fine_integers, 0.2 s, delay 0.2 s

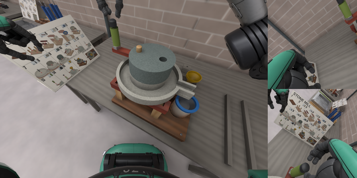R 524 65 383, 0 0 -100, 54 84 0, 26, tips 15 26 124, 23 67 125, 6 67 125, -10 40 66, -21 39 60. L 448 329 295, 23 -11 -97, -88 41 -26, 13, tips 15 -27 124, 15 -68 125, 7 -43 74, -10 -40 66, -22 -39 59. Base. Head 0 42. Camera 181 0 470, 57 0 -82, 0 -100 0
52396,6517,38262,8867,30127,-70,2601,1498,2604,12405,2341,6717,12521,617,6693,12486,-963,3987,6593,-2146,3907,6003,44786,32942,29513,-16044,25157,-3294,1342,1495,-2691,12383,1488,-6751,12549,663,-4314,7423,-971,-4010,6584,-2165,-3863,5916,0,0,0,-8,7342

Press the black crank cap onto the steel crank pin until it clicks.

52421,6590,38071,8869,30130,-81,1568,1502,3000,12407,2340,6070,12521,616,6046,12486,-976,4011,6512,-2128,3918,6008,44780,32959,29493,-16046,25158,-3294,1353,1499,-2670,12385,1479,-6725,12574,657,-4325,7445,-974,-4002,6584,-2132,-3877,5862,-2,-5,1,20,7342
